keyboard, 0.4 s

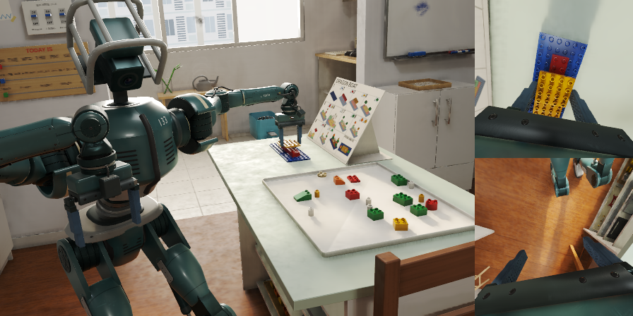R -275 376 776, 0 100 0, 72 0 70, 110. L 183 505 1732, 0 100 -1, -98 0 -21, 63. Base. Camera 558, -2 31 95, 100 7 0

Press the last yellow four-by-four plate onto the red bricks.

L> f1 w1 x10
